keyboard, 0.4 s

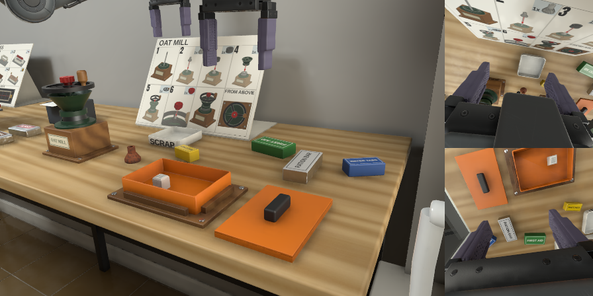R 20 48 568, -3 100 1, -83 -4 56, 94. L -145 0 1024, 0 100 0, 85 0 -53, 94. Base. Camera 285, -2 33 94, 100 5 0

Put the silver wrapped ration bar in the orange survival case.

R> d19 f24 w12 i1 e2 j2
